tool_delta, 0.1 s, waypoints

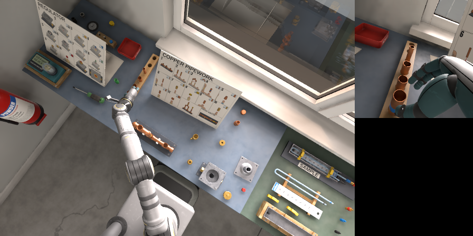R -234 1083 347, -32 90 30, 69 0 72, 39, tips 12 13 104, 18 65 106, 3 65 105. Base. Camera 1176, 2 98 19, 100 -2 0

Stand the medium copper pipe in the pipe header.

R500500513500500500501t500500500i500499500m500499500 B500499500
